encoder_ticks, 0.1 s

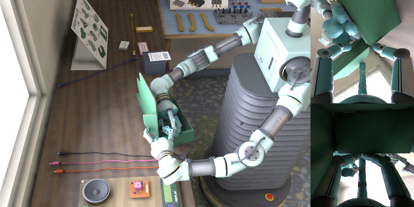R joints 60 -5 -60 51 -82 68 27, 524 249 891, -20 94 -27, -86 -3 51, 4, tips 0 -11 147, 6 6 146, -9 5 147. L joints 57 43 -52 50 -70 98 55, 596 252 897, 13 -96 -25, 0 25 -97, 57, tips 0 36 146, 32 -18 147, -33 -18 147. Torso joints 305. Base. Camera 691 1113 1892, -7 -72 -69, -100 7 3
2734,1993,1363,2625,1112,2822,2353,4,0,-11,147,6,6,146,-9,5,147,2702,2541,1453,2613,1250,3162,2679,57,0,36,146,32,-18,147,-33,-18,147,305,0,0,2048

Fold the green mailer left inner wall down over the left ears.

2717,1988,1362,2607,1107,2815,2327,32,0,-16,149,49,-8,148,-9,5,147,2698,2545,1455,2624,1252,3157,2685,58,0,36,146,32,-18,147,-32,-20,147,305,0,0,2048
